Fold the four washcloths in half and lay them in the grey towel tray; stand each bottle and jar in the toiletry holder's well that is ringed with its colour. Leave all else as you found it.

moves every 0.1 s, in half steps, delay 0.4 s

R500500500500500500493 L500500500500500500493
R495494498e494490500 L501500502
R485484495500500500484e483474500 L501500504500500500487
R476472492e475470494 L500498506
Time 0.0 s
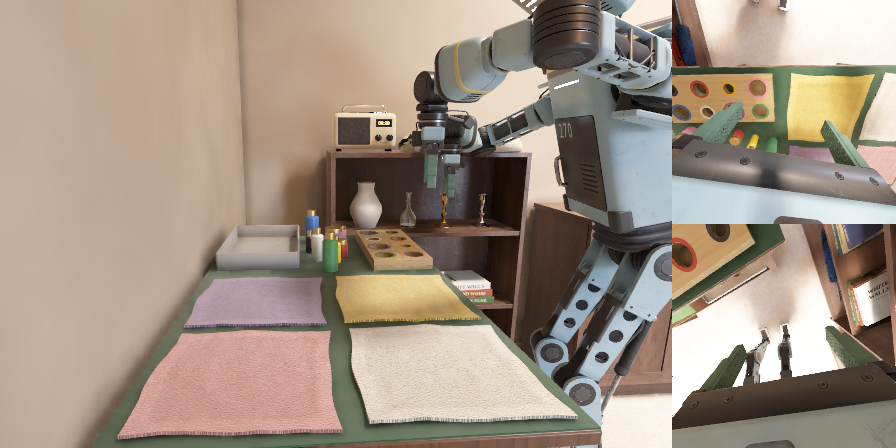C512 R589550594499600501516499599110e633509655 L553531498500600500484500401110e590461433

R469462490500500500485e468470488 L501498508500500500485
R462454488e464464483 L502498510
R457448486500500500486e460450483 L502498512500500500486
R457450486e462450482 L502496510
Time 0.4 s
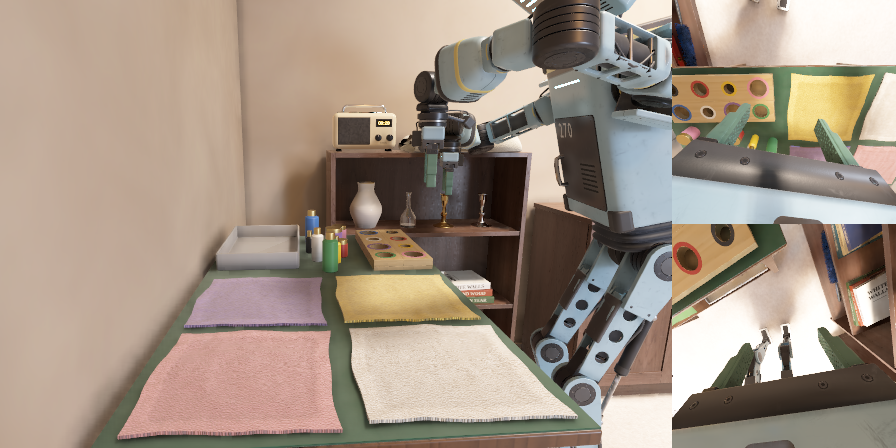C512 R586546593499600501516499599090e630505654 L553531499500600500484500401090e590461433

R461456486500500500493e467458480 L501498508500500500493
R468460488e474464482 L501498508
R473468491e480466486 L501498508
R483482495e487478492
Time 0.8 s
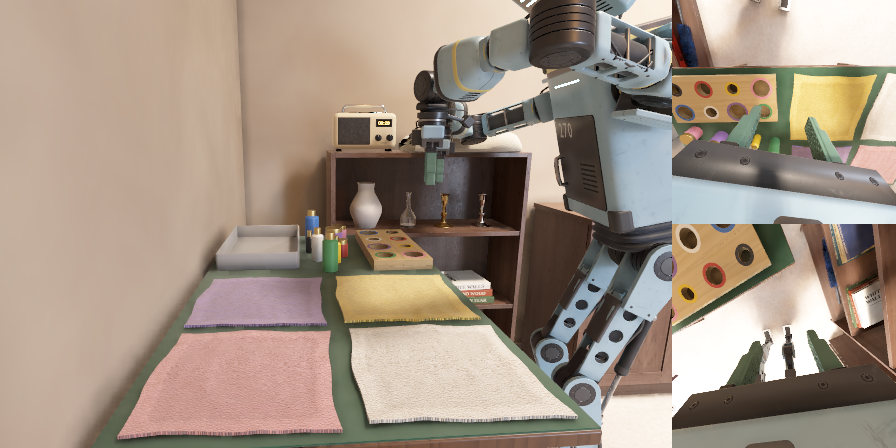C512 R577536590499600501516499599062e622495651 L554531501500600500484500401062e589461435

Re495490498
hold
hold
hold
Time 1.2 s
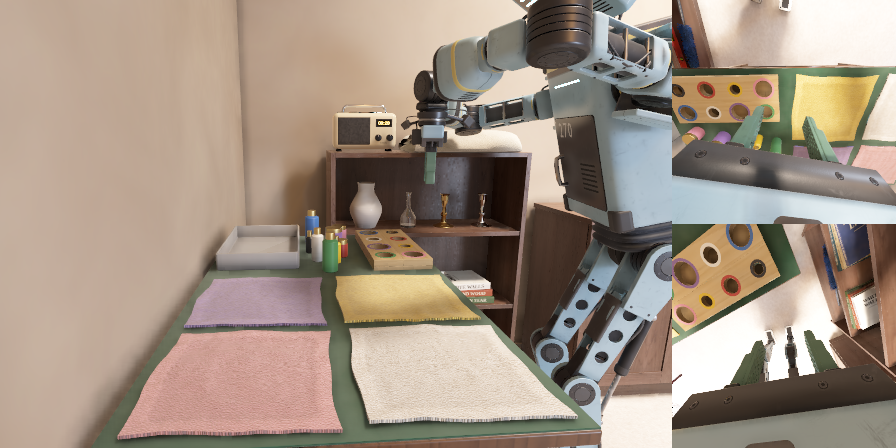C512 R572529588500600501516499599055e617488648 L554530502500600500484500401055e589461436

B501501501
B505504502
B510509504
B516514507
B520518509
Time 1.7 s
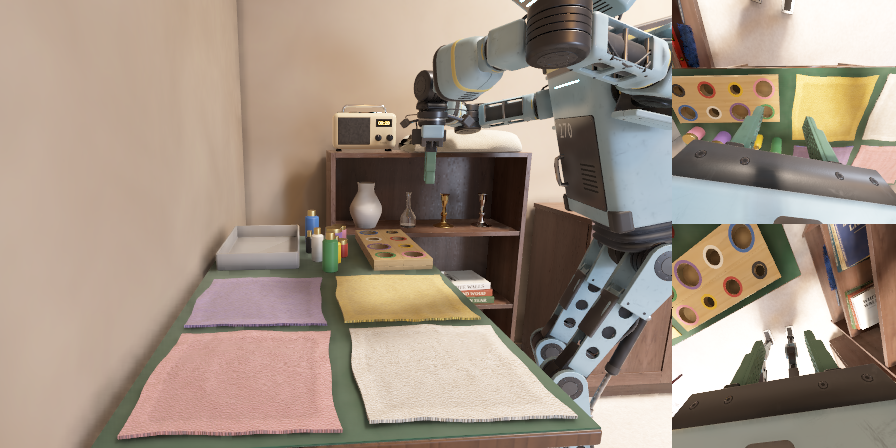C512 R572529588499600501516500599055e617488647 L554530502500600500484500401055e589461436

B525522511
B529526513
B532529514
B535531515
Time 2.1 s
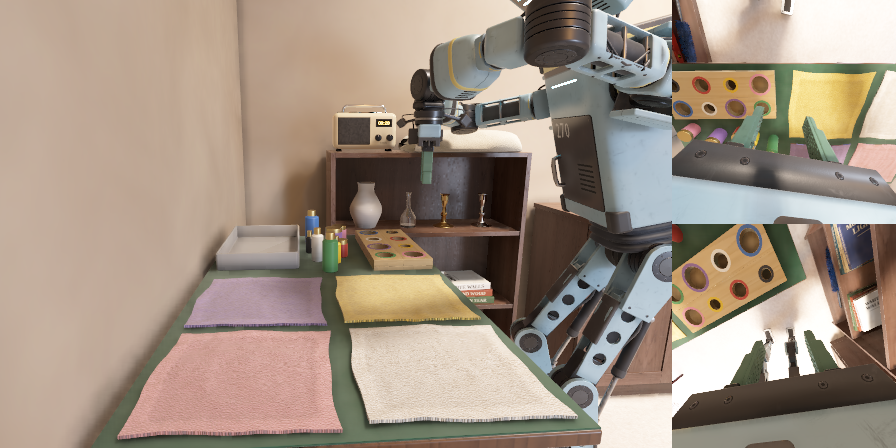C512 R565529583499600500514500599055e608488642 L549530497500600500486500401055e584461430

B538534517
B539536518
B541537518
L502500499 B542538519
